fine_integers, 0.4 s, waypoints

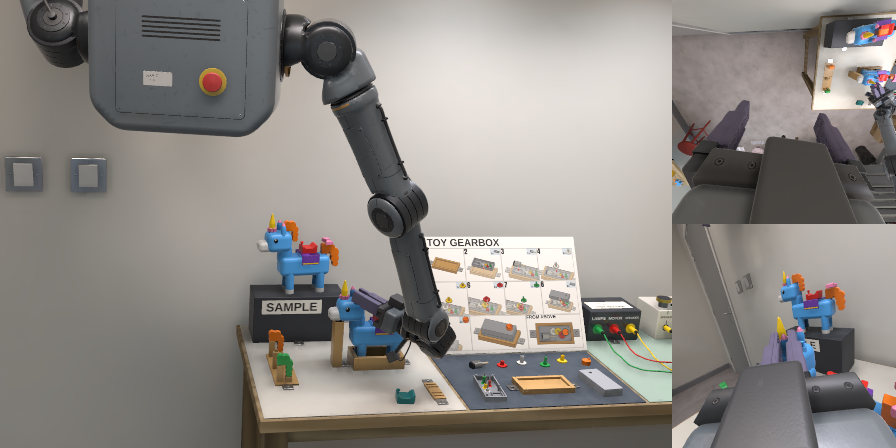R 311 -342 180, 53 82 24, 84 -54 -1, 12. L 320 108 591, 0 0 -100, 0 -100 0, 94. Base. Camera -1589 -297 838, 97 1 -25, 3 -100 6
31079,-34205,18020,-13886,-7523,-17604,1158,32031,10822,59138,-31403,-3,6,9400,0,0,0

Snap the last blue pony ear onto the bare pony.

30916,-34504,18139,-13903,-7577,-17577,2658,32079,10791,59173,-31409,-3,8,9400,-4,5,-1
